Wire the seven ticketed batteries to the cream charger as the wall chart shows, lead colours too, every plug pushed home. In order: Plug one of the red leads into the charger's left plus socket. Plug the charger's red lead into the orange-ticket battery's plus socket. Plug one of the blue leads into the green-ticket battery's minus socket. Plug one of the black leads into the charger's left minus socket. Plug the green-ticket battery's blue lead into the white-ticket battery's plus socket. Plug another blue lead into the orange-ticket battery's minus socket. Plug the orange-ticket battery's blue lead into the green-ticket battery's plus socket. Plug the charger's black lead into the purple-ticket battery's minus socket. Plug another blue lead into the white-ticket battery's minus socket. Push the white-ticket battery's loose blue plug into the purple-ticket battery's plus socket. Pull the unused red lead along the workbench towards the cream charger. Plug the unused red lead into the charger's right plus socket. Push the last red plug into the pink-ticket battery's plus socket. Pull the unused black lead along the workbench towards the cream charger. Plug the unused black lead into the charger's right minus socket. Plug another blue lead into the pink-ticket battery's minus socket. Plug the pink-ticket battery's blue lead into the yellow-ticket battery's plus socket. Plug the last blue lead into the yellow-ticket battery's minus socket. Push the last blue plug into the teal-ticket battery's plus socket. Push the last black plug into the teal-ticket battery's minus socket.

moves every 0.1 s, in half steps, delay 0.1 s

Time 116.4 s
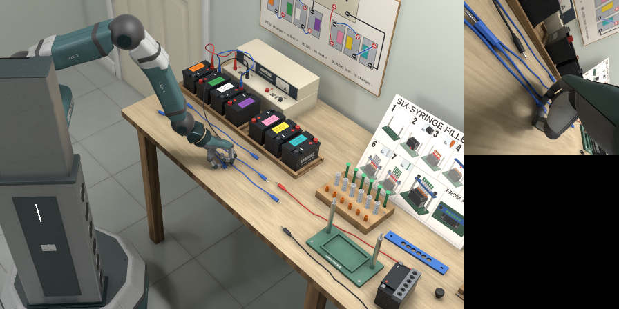C543 R498860622520592466590497544000t518536605i518558607m507544564e428731625

R496504500467470478500
R496506500466472477500
R497506499468476476500
R497506499473482478500
R497506499480486481500
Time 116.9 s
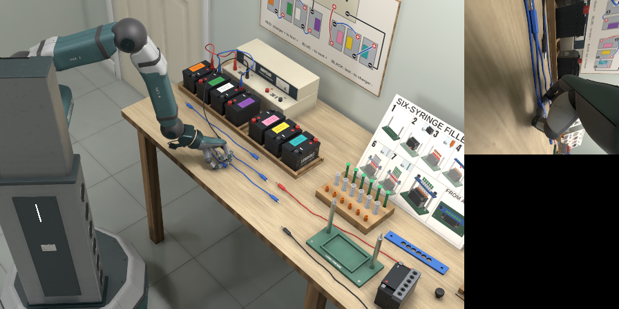C543 R499860622548572451574496567001t518535605i518558607m507544563e430735626

R497504499486492489500
R499504498493496495500
hold
hold
Rt501506498i502492497m500501500
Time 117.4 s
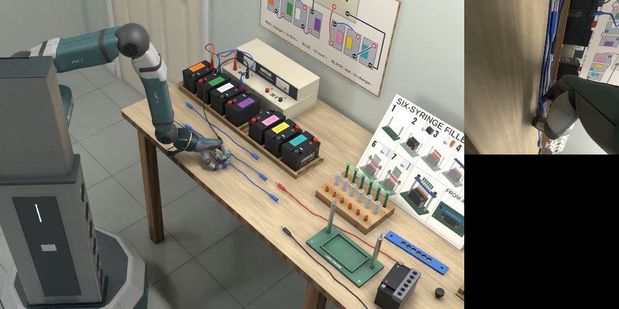C543 R499859622559561447569496572001t518535605i518558608m507544563e431739627

R500500500t501512495i502488493m500501501
R500478500t502516492i503484490
R497454499500500500500t502517491i503483489
R499444498t502513493i503487492m500500499
R500450500t501508496i502491495m500500498
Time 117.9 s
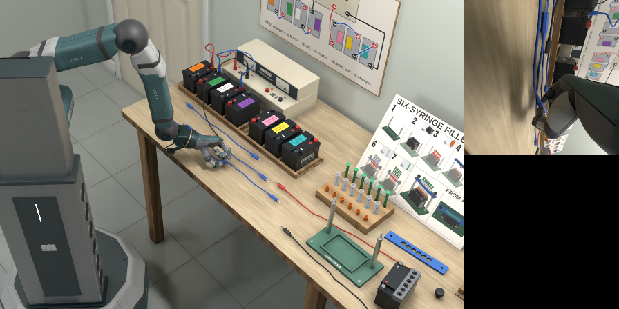C543 R499854622559561447569496572000t518536605i519557608m507545564e430734627

R500470500t501507497i501492496
hold
R502498499
hold
hold
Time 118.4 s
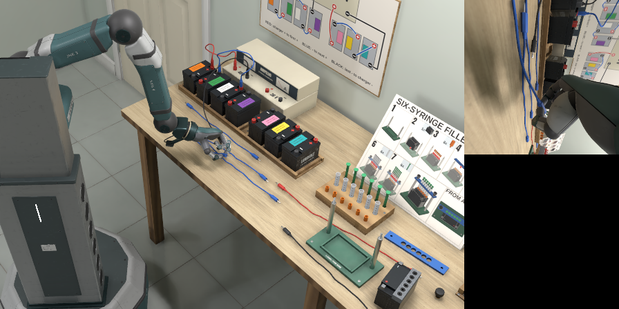C543 R499847622559561447569496572000t518536606i518557608m507545562e427728627

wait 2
R500496500
R500472500
R499442503
R495416513500498500500
R496396529500494500500
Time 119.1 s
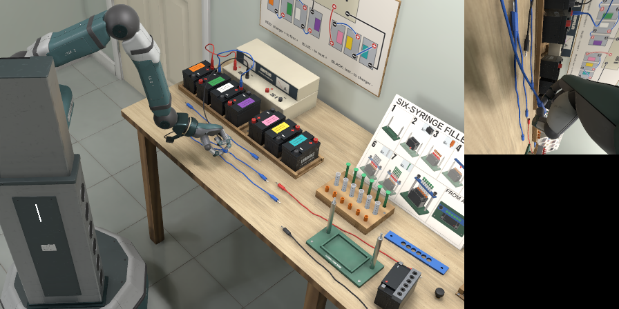C543 R499841622559561447569496572000t518536606i518557608m507545562e424722627

R497388539500492500500t501508496i502491495m500500501
R496386546500492500500t501510495i502490494
R496388551500490500500t501512494i502488493
R495388554500490500500t502513493i503487492
R493390557503490501500t502515492i502485490
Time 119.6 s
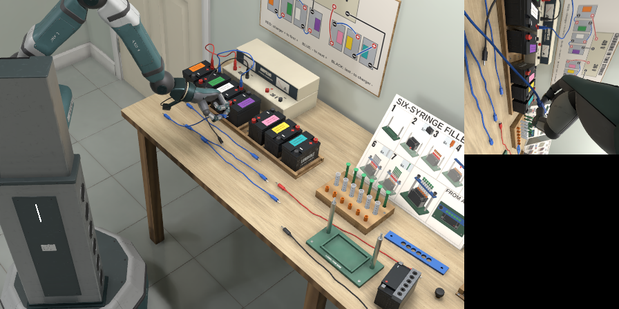C543 R498811633563561452563496577000t518536605i520557608m507545563e405700631

R486400563510494502500t503516491i500484489
R469438573530502503500
R455480585549510505500
R449524581559514507500
R446556571563518509500
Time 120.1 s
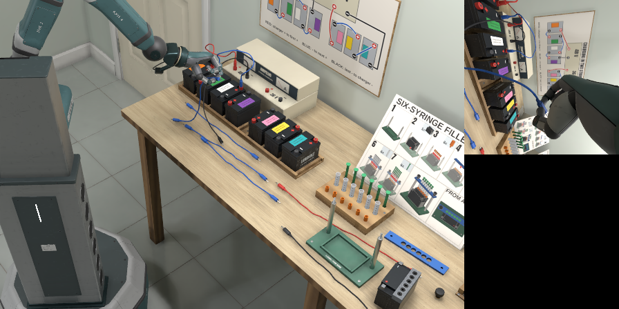C543 R490791652562571467563480576000t517536605i518557608m507545563e387689634

R446570567563518511500
R443572566563518514500
R442574564563516516500
R442574564563516516500
R448568566564514517500
